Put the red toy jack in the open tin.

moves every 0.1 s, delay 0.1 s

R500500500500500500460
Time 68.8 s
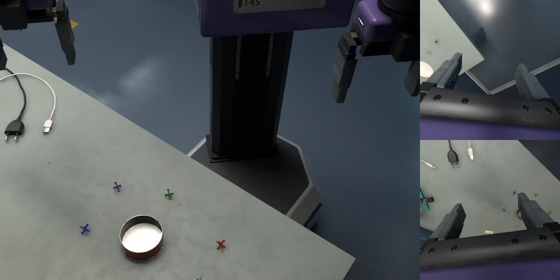C549 R434614391500600500599500513094e487540453 L558608368500600500599500513094e588550446

R509504494500500500460
R523510485500499500466
R538517475
R548521468500498500500
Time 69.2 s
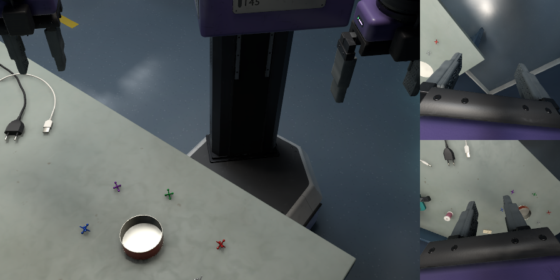C549 R440617387500600500599500513046e490541452 L557608368500600500599500513094e588550446

R553523465
R555525464500498500500
R555526464e508508483
R555527463e499506483
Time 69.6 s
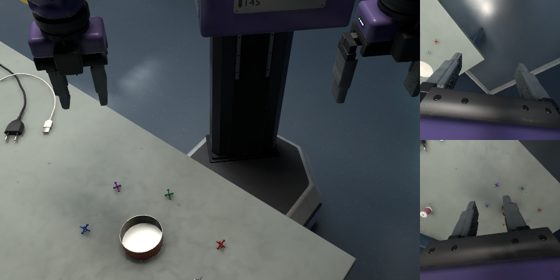C549 R458625375499600501599500515046e495544446 L558608368500600500599500513094e588550446

R555528463499498499500e492505481
R554528464e493508477
R554529464499498499500e494511473
R554530464e494515470
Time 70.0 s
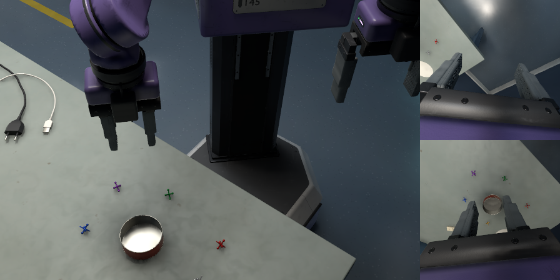C549 R476635363500600501599500517046e493547438 L557608368500600500599500513094e588549446

R553532464499498500500e498519467
R552534465e499523465
R550537466499498499500e504527464
R548541468e508533465
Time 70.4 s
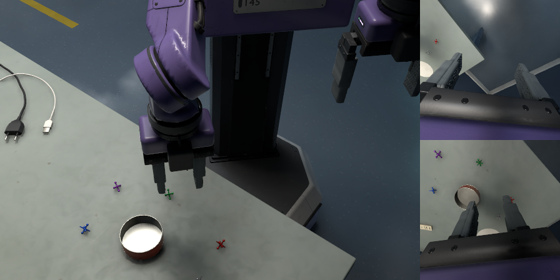C549 R494646352499600501598500519046e493555427 L558608368500600500599500513094e588549446

R539542473499498499500e508533468
R528541481e503529474
R516531489e499519482
hold
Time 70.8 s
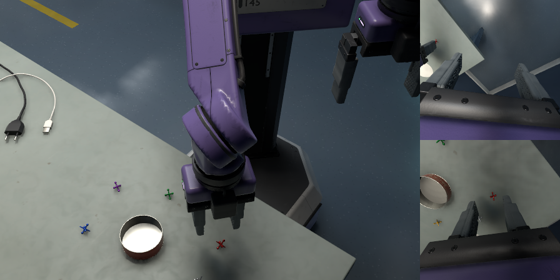C549 R505660344500600501598500521046e495565417 L558609367500600500599500513094e588550446

R502506498
hold
hold
R500501500
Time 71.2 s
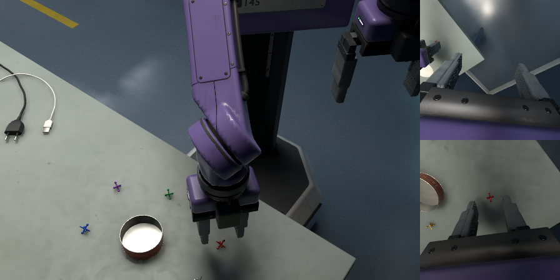C549 R505662344500600500598500521046e495566416 L558608368500600500599500513094e588550446

R500512499
R500523500
R500528500
R500523500
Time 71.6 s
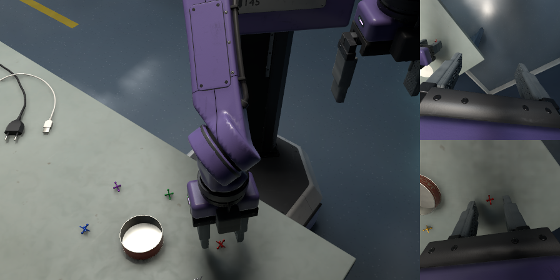C549 R505668344500600500598500521046e495568414 L558608368500600500599500513094e588550446

R500513500
hold
hold
hold
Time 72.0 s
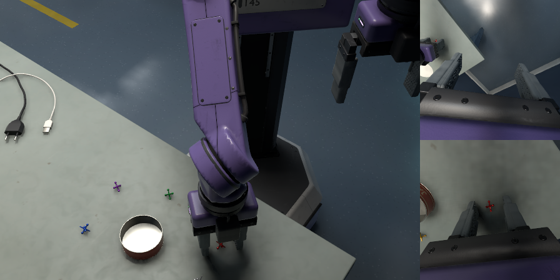C549 R505671344500600500598500521046e495570413 L558608368500600500599500513094e588550446

R500500500
R500500500500500500460
R500500500500500500460
R500500500500500500463
hold
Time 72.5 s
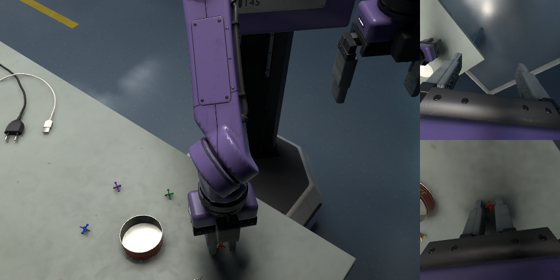C549 R505671344500600500598500521014e495570413 L558608368500600500599500513094e588550446

R500499500
R497490500
R493480500
R481471501
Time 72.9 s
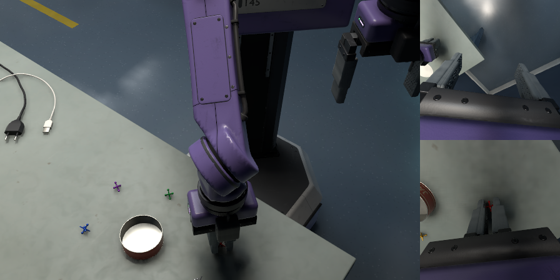C549 R505668344500600500598500521013e495568414 L558609367500600500599500513094e588550446

R468470503
R456475504
R449483503
R446493503
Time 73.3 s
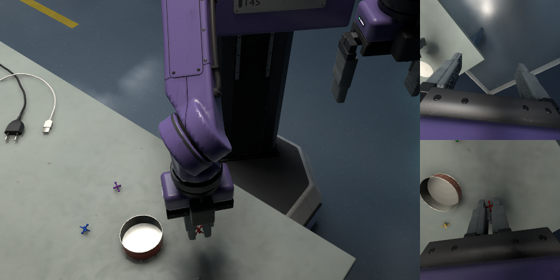C549 R492659344501600500598500521013e488562417 L558608368500600500599500513094e588550446

R446500503
R453504503
R463506503
R477505502
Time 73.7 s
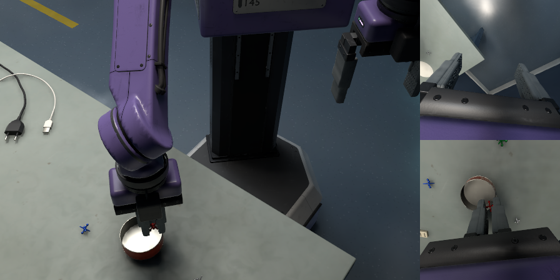C549 R475660345501600500598499521013e479561417 L557608368500600500599500513094e588550446

hold
hold
R500500500
hold
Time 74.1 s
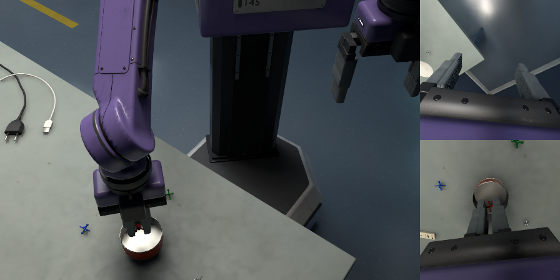C549 R473661346500600500598500521013e478561417 L558608368500600500599500513094e588550446

R500502500
R501513500
R501524501
R501528501
R501524501
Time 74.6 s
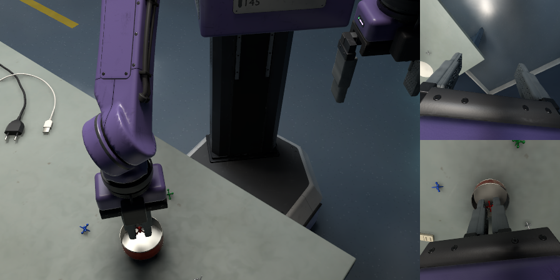C549 R473666346500600500598500521013e478564414 L558608368500600500599500513094e588550446

R501514500
hold
hold
hold
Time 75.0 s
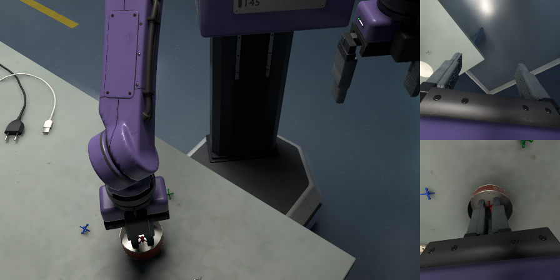C549 R473671346500600500598500521013e478565413 L558608368500600500599500513094e588550446

hold
R500500500500500500510
hold
hold
hold
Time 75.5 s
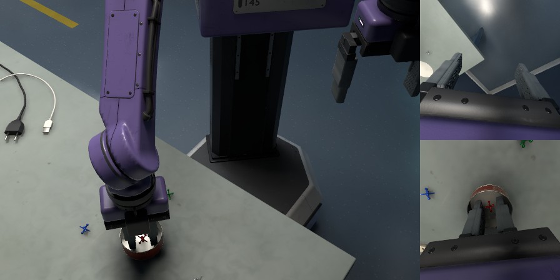C549 R473671346500600500598500521023e478565413 L558609368500600500599500513094e588550446

R500493500
R500480500
R500463500
R500449501
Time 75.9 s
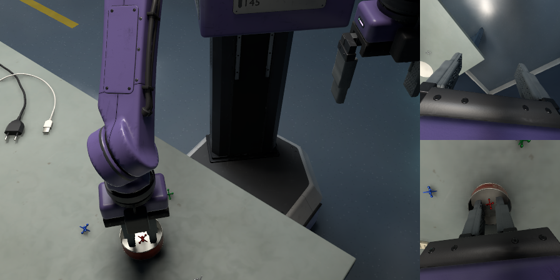C549 R473665346500600500598500521023e478563415 L557609367500600500599500513094e588550446

R500442501e502478521
R500440501
R500451500
R500470500
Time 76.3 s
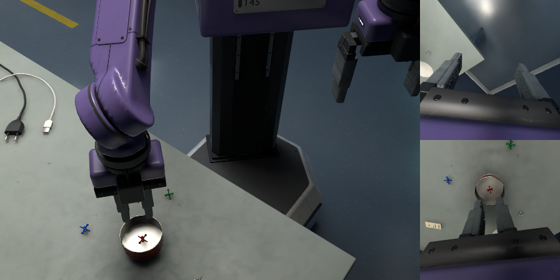C549 R473646346500600499598500521023e478555422 L558608368500600500599500513094e588550446

hold
hold
hold
hold
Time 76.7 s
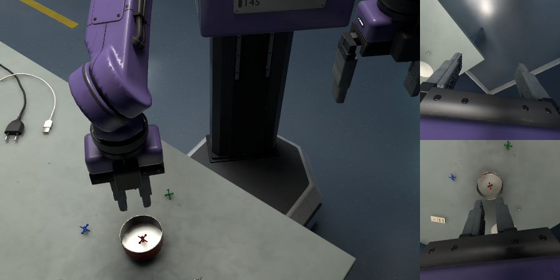C549 R473643346500600500598500521023e478555423 L557609368500600500599500513094e588550446

R500500500
hold
hold
hold
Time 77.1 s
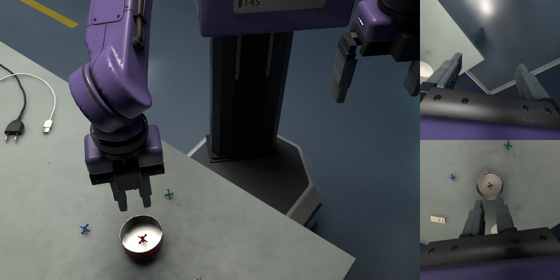C549 R473643346500600500598500521023e478555423 L558608368500600500599500513094e588550446

hold
hold
hold
hold
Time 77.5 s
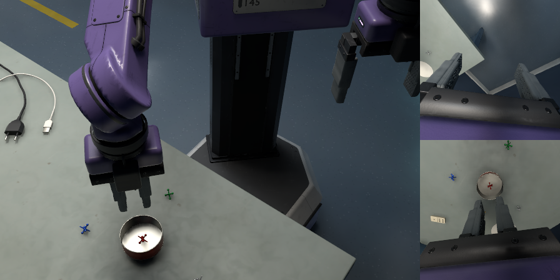C549 R473643346500600500598500521023e478555423 L558608368500600500599500513094e588550446

done
